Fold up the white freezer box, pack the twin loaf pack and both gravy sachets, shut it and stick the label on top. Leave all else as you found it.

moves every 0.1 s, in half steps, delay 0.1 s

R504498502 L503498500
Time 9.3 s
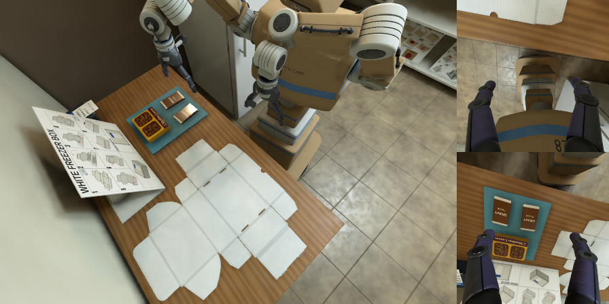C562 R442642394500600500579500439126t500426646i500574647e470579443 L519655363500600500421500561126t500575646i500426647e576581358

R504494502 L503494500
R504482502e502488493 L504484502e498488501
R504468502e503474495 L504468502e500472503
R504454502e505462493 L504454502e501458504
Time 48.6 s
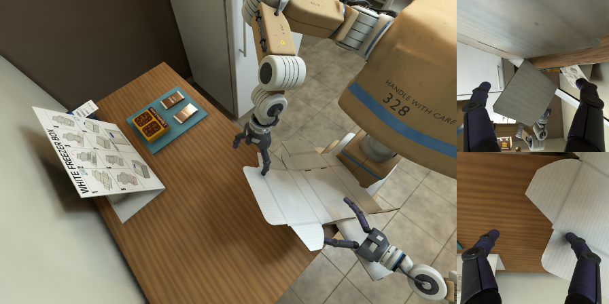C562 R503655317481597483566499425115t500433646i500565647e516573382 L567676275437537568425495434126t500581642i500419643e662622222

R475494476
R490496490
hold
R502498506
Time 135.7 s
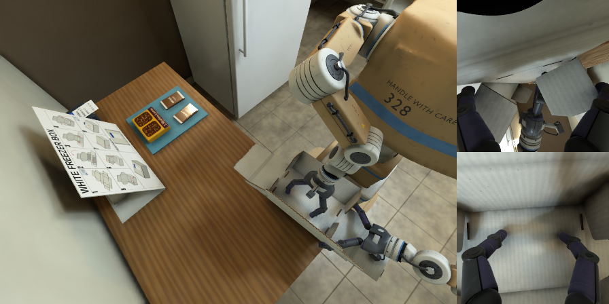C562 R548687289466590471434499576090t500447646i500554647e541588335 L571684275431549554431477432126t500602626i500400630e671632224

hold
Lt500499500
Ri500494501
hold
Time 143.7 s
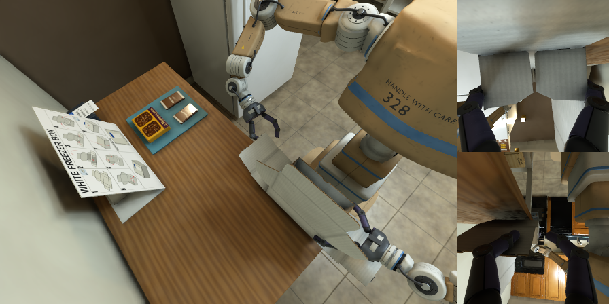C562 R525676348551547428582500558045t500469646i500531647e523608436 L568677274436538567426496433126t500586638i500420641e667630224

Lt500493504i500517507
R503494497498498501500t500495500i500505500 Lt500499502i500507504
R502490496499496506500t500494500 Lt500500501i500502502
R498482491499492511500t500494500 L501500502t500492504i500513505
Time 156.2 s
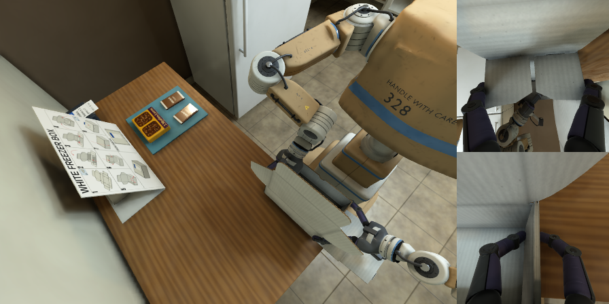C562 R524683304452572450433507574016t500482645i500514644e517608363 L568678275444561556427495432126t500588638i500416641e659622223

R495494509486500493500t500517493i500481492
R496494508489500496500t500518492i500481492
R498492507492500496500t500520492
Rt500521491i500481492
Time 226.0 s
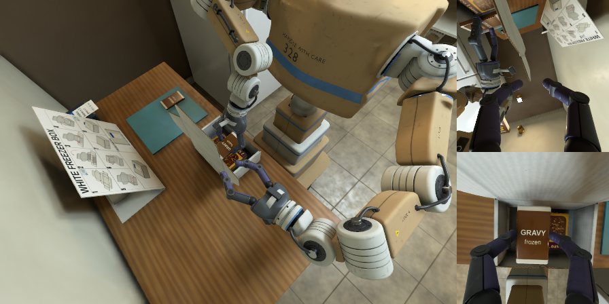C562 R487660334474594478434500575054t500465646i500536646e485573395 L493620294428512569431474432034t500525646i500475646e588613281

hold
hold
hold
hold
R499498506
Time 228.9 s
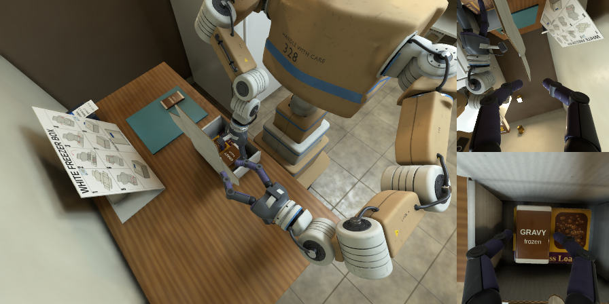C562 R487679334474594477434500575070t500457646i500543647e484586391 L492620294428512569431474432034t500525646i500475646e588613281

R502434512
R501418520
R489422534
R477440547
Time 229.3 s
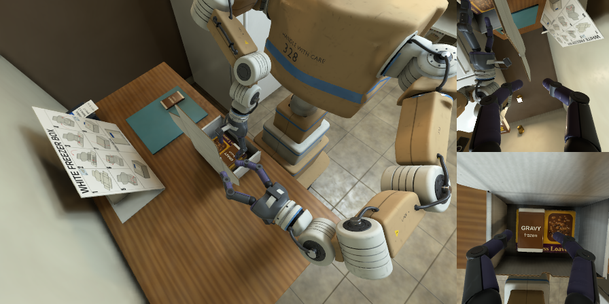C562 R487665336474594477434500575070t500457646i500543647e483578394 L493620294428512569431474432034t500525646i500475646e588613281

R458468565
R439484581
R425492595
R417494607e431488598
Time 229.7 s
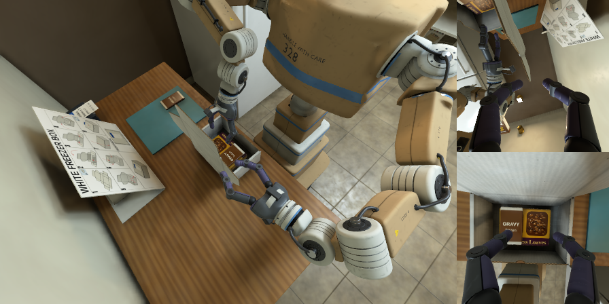C562 R477659349474594476434501575070t500457646i500543647e473571405 L492620294428512569431474432034t500525646i500475646e588613281

R417494610
R414494609
R414496607
R414500607503502500500t500498500i500501500
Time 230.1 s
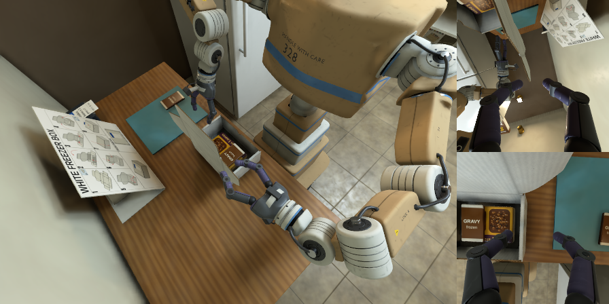C562 R459658371474594476434501575070t500457646i500543647e459569428 L493620294428512569431474432034t500525646i500475646e588614281

R414502607503504500500
R413504605t500498500i500502500e483524618
R414508604500504500500e493530614
R412510604500506500500t500498500i500503500e501534608
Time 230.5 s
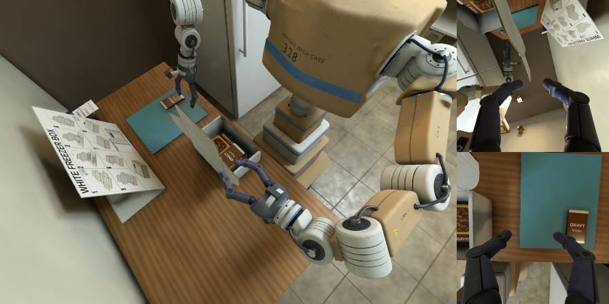C562 R441660392474594478435500576073t500455646i500544647e452574454 L492620295428512569431474432034t500525646i500475646e588614281

R416510600501506502500
R423508589501504502500e507546577
R443506570501504502500
R463504546
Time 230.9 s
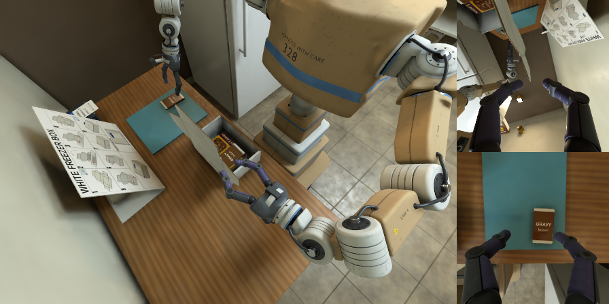C562 R424662411474594478438501578077t500453646i500547647e453582475 L492620295428512568431474432034t500525646i500475646e588613281

R484500521
hold
R503496500
hold
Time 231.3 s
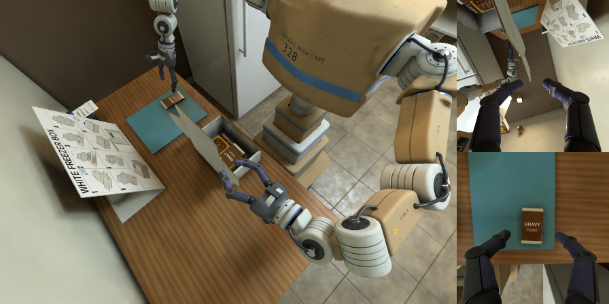C562 R420663415473594479438500579077t500453646i500547647e454585480 L492620295428512568431474432034t500525646i500475646e588613281

R503498500
R500512500
R499528498
R494554499
R492572499e488540489
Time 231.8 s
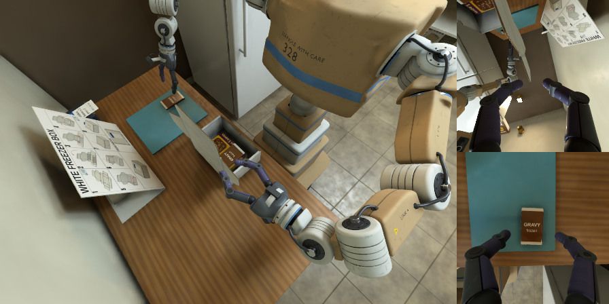C562 R420666415473594479438500579077t500453646i500547647e453586479 L492620295428512569431474432034t500525646i500475646e588613281

R492574499
R495560497
R496544495
R497534497
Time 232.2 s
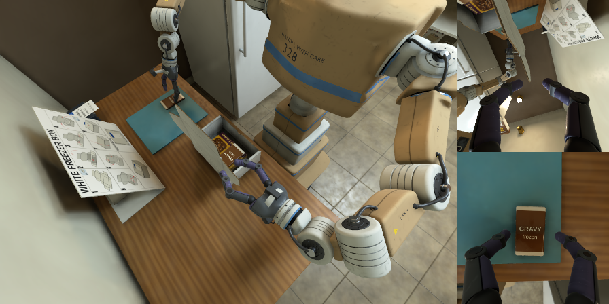C562 R418680414473594479438500579077t500453646i500547647e451593477 L492620295428512568431474432034t500525646i500475646e588613281

hold
R503504500
hold
Rt500506500i500495500
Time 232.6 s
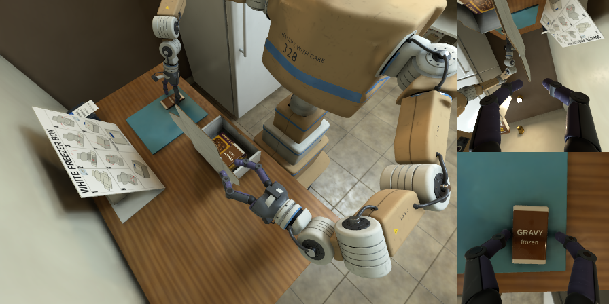C562 R417685414473594479438500579077t500453646i500547647e451595476 L492620295428512568431474432034t500525646i500475646e588613281

Rt500512500i500488500
hold
Rt500511500i500488500
Rt500501499i500499499
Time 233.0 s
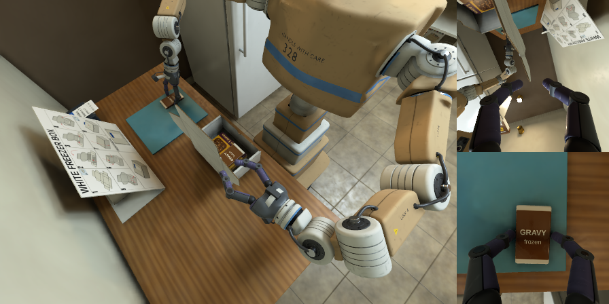C562 R417685414473594479438500579060t500463647i500539647e451595476 L492620295428512569431474432034t500525646i500475646e588613281

Rt500504499i500493499
Rt500508498i500486498
Rt500511498i500482497
Ri500483497
Rt500513498i500482497
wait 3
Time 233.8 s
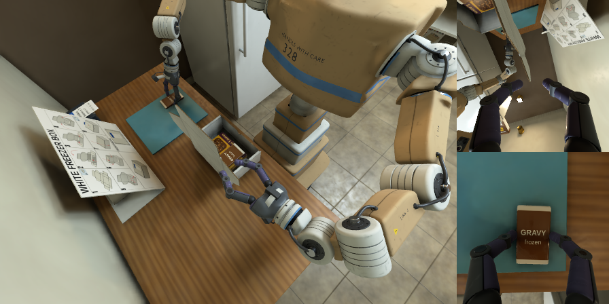C562 R417685414473594479438500579054t500465646i500536646e451595476 L492620295428512569431474432034t500525646i500475646e588613281

hold
hold
R503496497
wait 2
R503496500
hold
R503494500
R503482500
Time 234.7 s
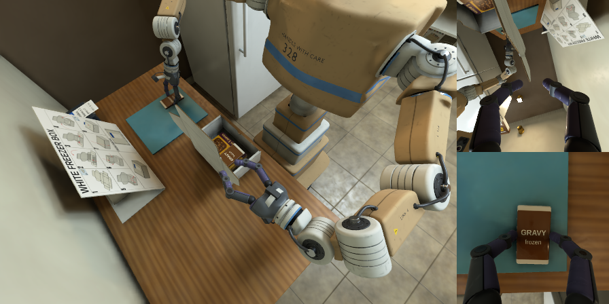C562 R417685413473594479438500579054t500465646i500536646e451595475 L492620295428512569431474432034t500525646i500475646e588613281

R503464500
R503438500
R504416499
R506404495
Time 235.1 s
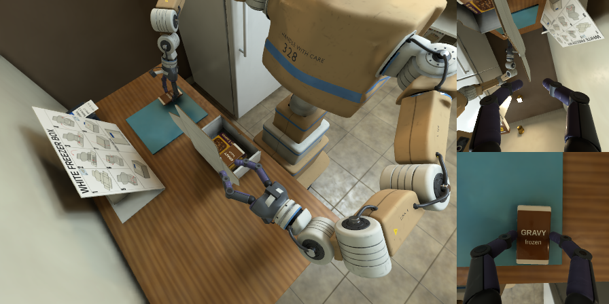C562 R417676413473594479438500579054t500466646i500536646e451593477 L492620295428512569431474432034t500525646i500475646e588613281

R514410489500498500500
R530432470e499460470
R548458451502496499500
R565472428502494499500
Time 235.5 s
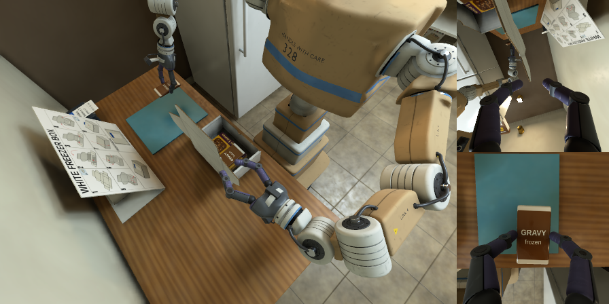C562 R421661410473594478437500578054t500466646i500536646e453586477 L492620295428512569431474432034t500525646i500475646e588613281

R577482414500494500500
R583490409500496500500
R584492407500496500500
R583494406e506474387
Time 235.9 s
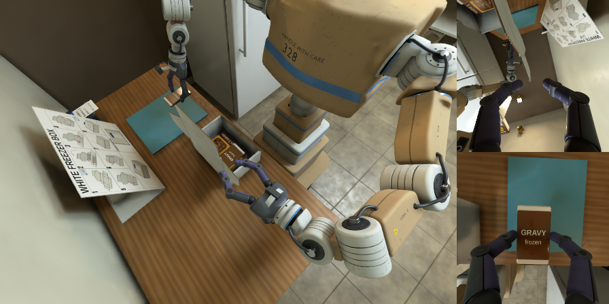C562 R437658392474594478435500576054t500466646i500536646e451580462 L492620295428512569431474432034t500525646i500475646e588613281

R583498406e515476382
R580500406
R582500407e536482383
R583500406e549480383
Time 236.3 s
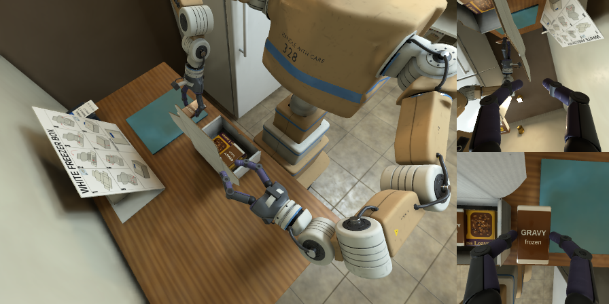C562 R453659373474594478434499575054t500466646i500536646e453575438 L492620295428512569431474432034t500525646i500475646e588613281

R580498408e556484392
R577500411
R567500421
R550498444
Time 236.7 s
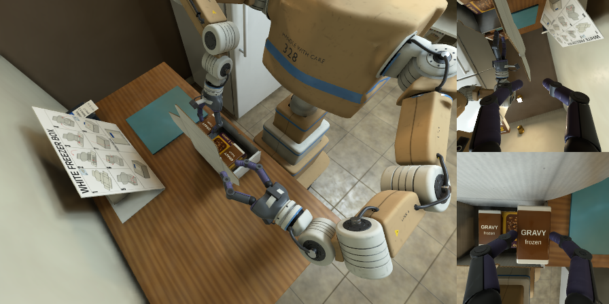C562 R469659354474594478434499575054t500466646i500536646e465572415 L493620294428512569431474432034t500525646i500475646e588614281

R532498466
R516498485
hold
hold
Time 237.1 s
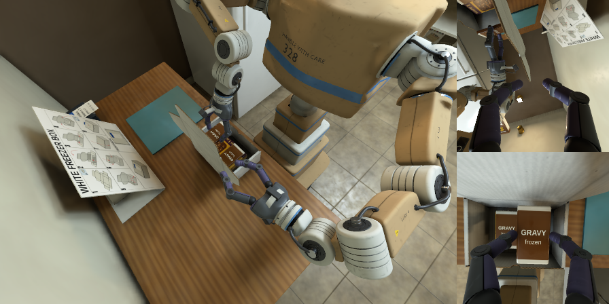C562 R475660347474594478434499575054t500466646i500536646e472573406 L492620294428512569431474432034t500525646i500475646e588614281

hold
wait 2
R499498506
R498498507
hold
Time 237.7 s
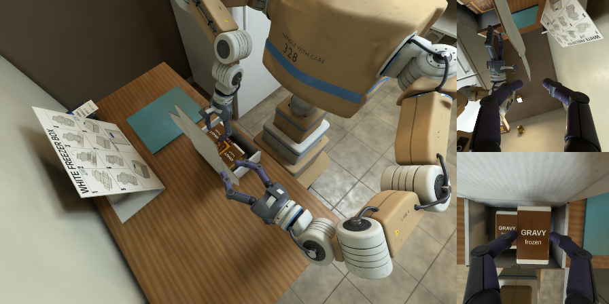C562 R475660347474594477434500575054t500466646i500536646e471573406 L493620294428512569431474432034t500525646i500475646e588614281

hold
hold
R501512502
R500530503
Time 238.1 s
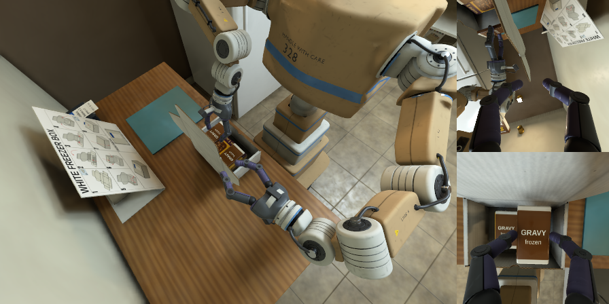C562 R475660347474594477434500575054t500466646i500536646e471573407 L493620294428512569431474432034t500525646i500475646e588614281

R501552504
R501566504
R501564504
R500548503
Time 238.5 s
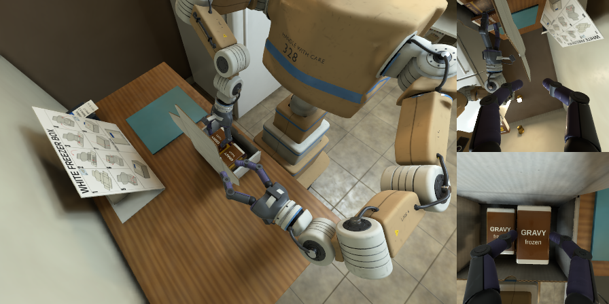C562 R475671347474594478434500575054t500466646i500536646e470579404 L492620294428512568431474432034t500525646i500475646e588614281

R501532504
R503524503t500509499i500487498
R501512504t500503500i500495500
R500502503t500499500i500501500
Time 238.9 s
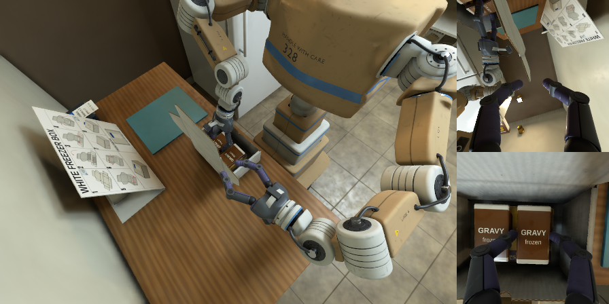C562 R475678347474594478434500575054t500465646i500536647e470585402 L492620294428512569431474432034t500525646i500475646e588614281

Rt500497500i500503500
Rt500495500i500505500
Rt500492500i500507500
Ri500505500
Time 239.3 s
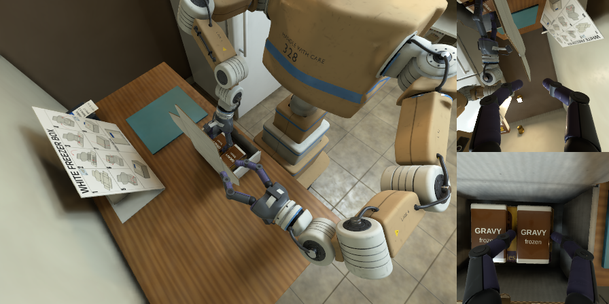C562 R475679347474594477434500575063t500461646i500541647e470585402 L493620294428512569431474432034t500525646i500475646e588614281

Rt500496500i500501500
Rt500499500
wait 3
R500482503
R501462504t500506500i500494500
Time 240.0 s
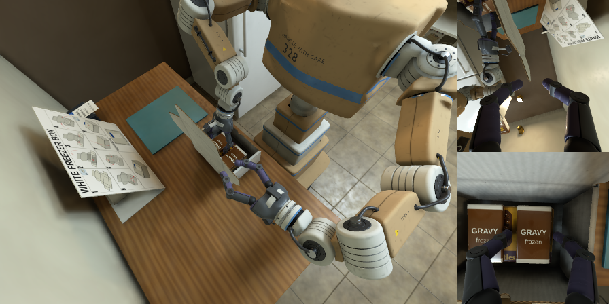C562 R475679347474594477434500575070t500456646i500543647e470585402 L492620294428512569431474432034t500525646i500475646e588614281

R502430512t500512500i500488500
R501410523499502496500t500512500i500488500
R488412539494512484500t500512500i500488500
R475428552489522468500t500505499i500493499
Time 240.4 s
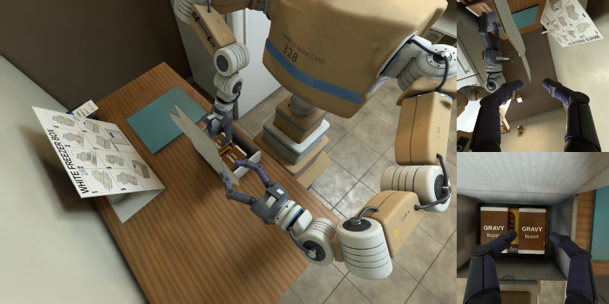C562 R475667349474594477434501575051t500466647i500534647e469577406 L493620294428512569431474432034t500525646i500475646e588614281

R463452559486530455500t500517495i500477493
R457466558484534449500t500506498i500492498
R457472558481536446500t500515496i500480494
R457472558481536446500t500494502i500509503e457536634
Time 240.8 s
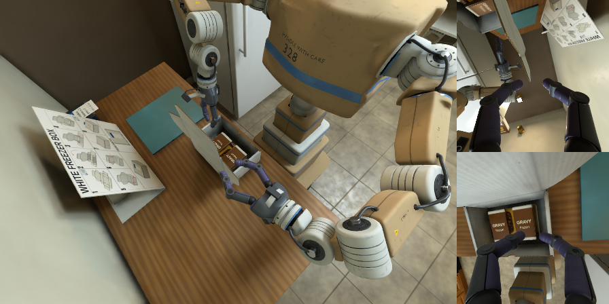C562 R469656359496596471453524585019t500480643i500517643e456576429 L492620295428512568431474432034t500525646i500475646e588614281

R459472560480536444500
R459474560481536446500t500491503
R459474557481536446500
R459472551481536446500
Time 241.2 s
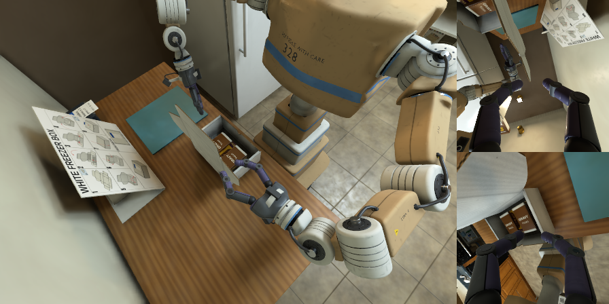C562 R461650370522587456489547588031t500476645i500523646e449584456 L492620295428512568431474432034t500525646i500475646e588614281

R457466533481532446500
R456458510482528443500
R456448481483522441500
R457440460483518439500
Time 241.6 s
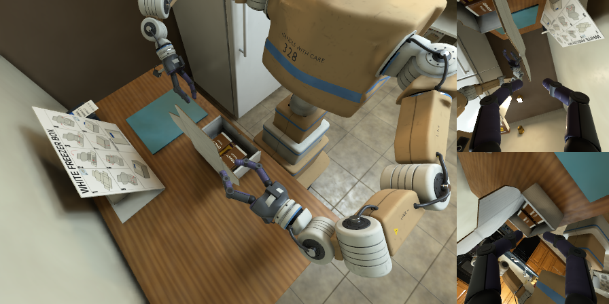C562 R452643376541568439530554579034t500475646i500525646e450592471 L492620295428512568431474432034t500525646i500475646e588613281

R454436447482516437500
R457436445481514438500
R460438445482514440500
R465442448483512444500
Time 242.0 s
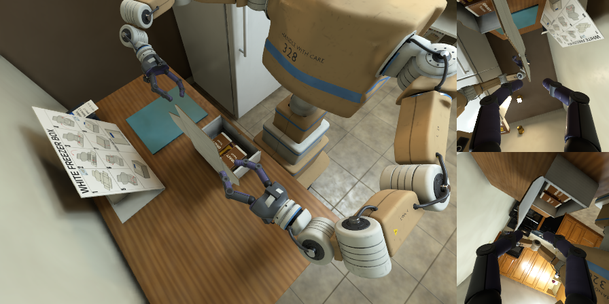C562 R443630367556539427560543568034t500475646i500525646e448597461 L492620295428512568431474432034t500525646i500475646e588613281

R474456459486510457500
R487472475491508474500
R497484487496504485500
R502492496
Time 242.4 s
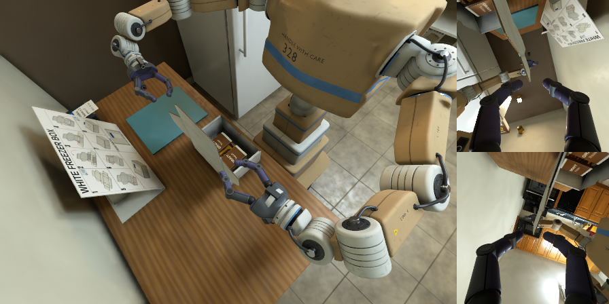C562 R436621358559514421575527561034t500475646i500525646e447603451 L492620295428512568431474432034t500525646i500475646e588614281

hold
hold
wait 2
R506496501
R509496498
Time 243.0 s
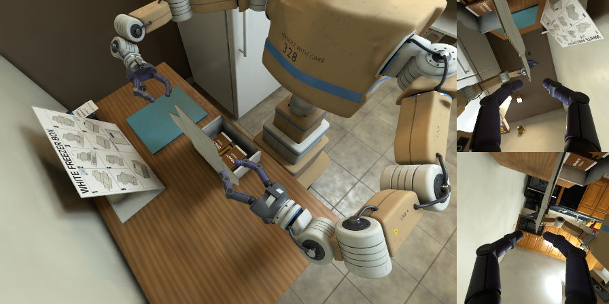C562 R436620358559512420576526560034t500475646i500525646e447603450 L492620295428512568431474432034t500525646i500475646e588614281

hold
hold
hold
R516498494 L500498516
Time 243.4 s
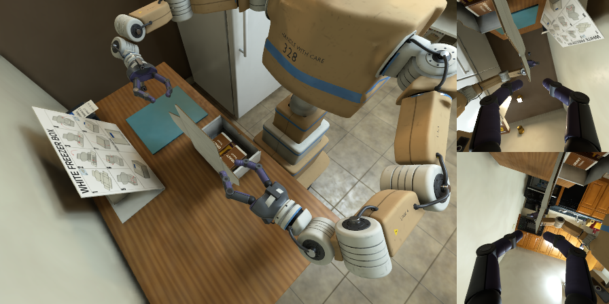C562 R437620357559512420576526560034t500475646i500525646e447603451 L492620295428512569431474432034t500525646i500475646e588614281

R531498485 L491498530
R554496471 L479496556
R568496460 L469496572
R566496454 L465496570
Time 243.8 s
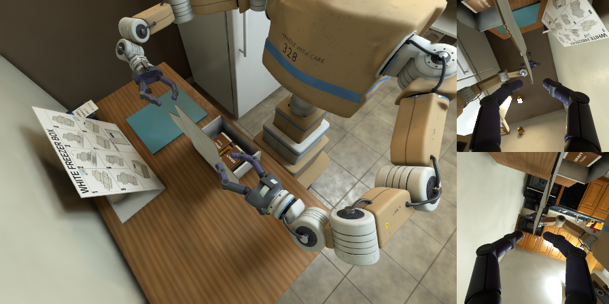C562 R444620353559512420576526560034t500475646i500525646e447606452 L489620302428512569431474432034t500525646i500475646e588617282

R553496454 L466496556
R539496463 L472496541
R531498472 L480498532
R517496486 L491498518
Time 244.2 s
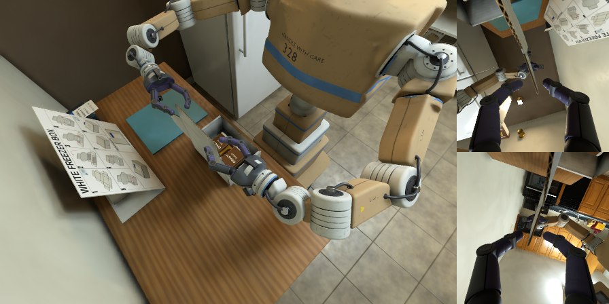C562 R453620344559512420576526560034t500475646i500525646e448611450 L481620312428512569431474432034t500525646i500475646e583622285

hold
hold
Rt500505500i500496500 L504496502t500495500i500504500
hold
Rt500505500i500496500 Lt500495500i500504500
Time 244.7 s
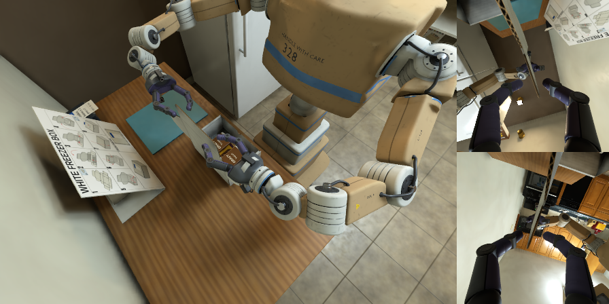C562 R455620343559512420576526560032t500476646i500525646e448612449 L480620314428512569431474432032t500524646i500476646e582623286

Rt500505500i500496500 Lt500495500i500504500
Rt500505500i500496500 Lt500495500i500504500
Rt500505500i500496500 Lt500495500i500504500
Rt500505500i500496500 Lt500495500i500504500
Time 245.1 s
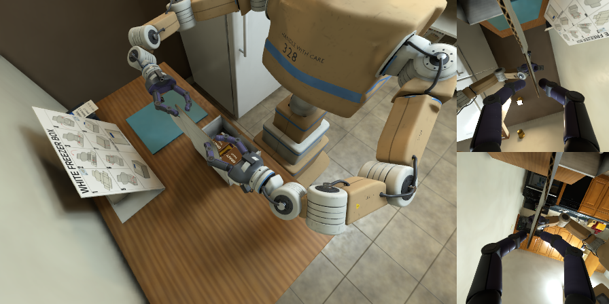C562 R454620343559512420576526560020t500483646i500520646e448612449 L480620314428512568431474432020t500517646i500481646e582623286

Rt500505500i500496500 Lt500495500i500504500
Rt500505500i500496500 Lt500495500i500504500
Rt500505500i500496500 Lt500495500i500504500
Rt500505500i500496500 Lt500495500i500504500
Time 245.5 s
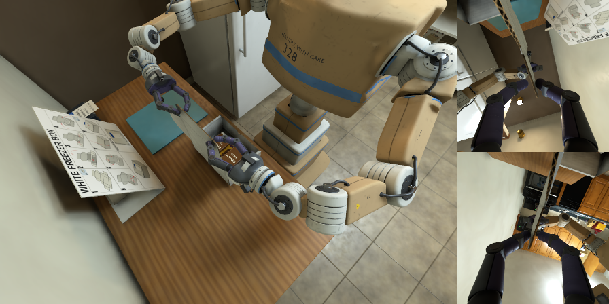C562 R454620343559512420576526560009t500489646i500515646e448612449 L480620314428512568431474432010t500511646i500485646e582623286

Rt500505500i500496500 Lt500495500i500504500
Ri500496500 Li500504500
Rt500505498i500493497 Lt500500499i500505500
Rt500517490i500474486 Lt500493497i500509497
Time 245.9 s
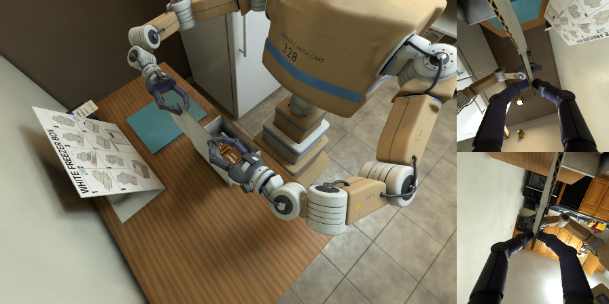C562 R454620343559512420576526560001t500494646i500512647e448612449 L480620314428512568431474432001t500507647i500489647e582623286

Rt500527481i500461472 Lt500480489i500526485
Rt500530478i500458468 Lt500469480i500539471
Ri500458468 Lt500468477i500542466
Li500543466
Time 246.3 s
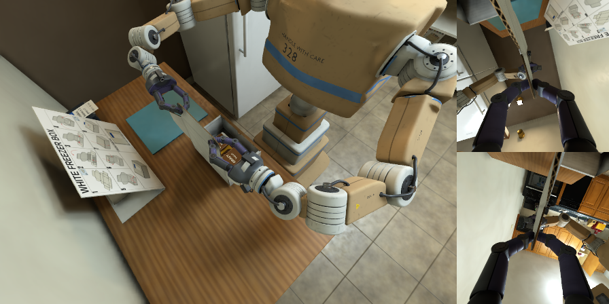C562 R455620343559512420576526560000t500497644i500510645e448612449 L480620314428512569431474432000t500504645i500491646e582623286

Rt500528480 Lt500469478
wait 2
R504498505495502507500 L506498501495500507500
R505498506489502512500 L508498504489500512500
R510502510481500521500 L512502508481500521500
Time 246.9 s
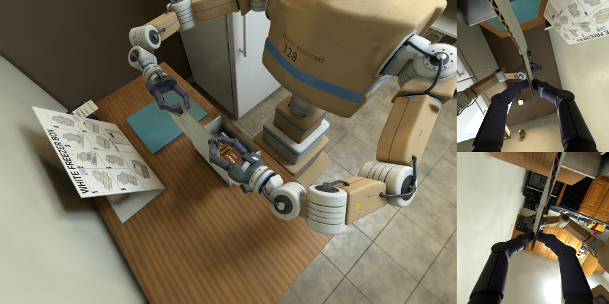C562 R455620343558512420575529559000t500497644i500510645e448612449 L480620314428512569432471433000t500504645i500491646e582623286

R512504511474500532500 L515504509474500532500
R513506513468500537500 L516506510469500538500
R513506513466500538500 L516506510466500538500
R512508511468500537500 L515508509466500538500
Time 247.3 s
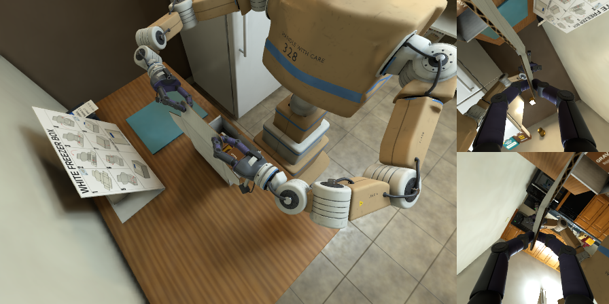C562 R457621345557508418566554551000t500497645i500509645e448615454 L483621316426509567441446441000t500504645i500491646e586627286

R513508513469502538500 L516508510468500537500
R514512514468502539500 L517512512468500539500e521530506
R515514516465500539500 L519514513468500539500
R515518516466500538500 L519516513468500539500
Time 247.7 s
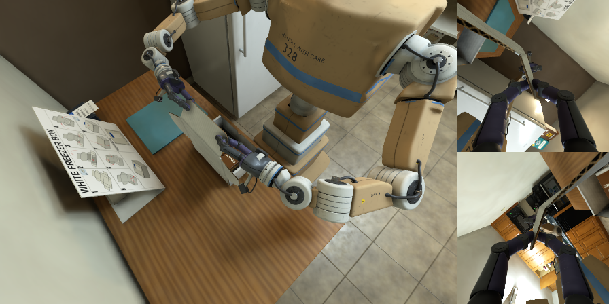C562 R460623347554505416549580536000t500497645i500509645e449618459 L485623318424504565458420457000t500504645i500492646e591632286

R514520514466500538500 L517520512466500538500
R514522514468500539500 L517522512468500539500
R513524513468500539500 L517524512468500539500
R510526510466500538500 L514526507469500538500
